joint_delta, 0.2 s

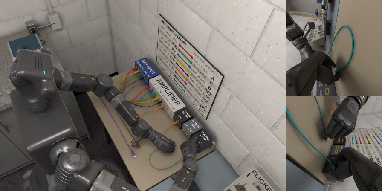R joints 66 55 -99 80 -13 15 28, 566 -267 48, 72 3 -70, 4 100 8, 10, tips 15 29 124, 15 65 125, 7 43 74, -10 40 66, -21 39 60. L joints 56 1 -97 73 4 -32 11, 484 -185 14, 71 -4 -71, -1 100 -7, 12, tips 14 -28 124, 15 -65 125, 6 -43 73, -10 -40 65, -22 -39 57. Torso joints 353. Base. Camera 80 -592 1209, 30 52 -80, 87 -49 0

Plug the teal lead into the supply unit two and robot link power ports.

R499500500500500500500501t500500500i500500500m500500500r500500500l500500499 L514509499537513473499499t500500500i500500500m500500500r500500502l501500502 B500500500
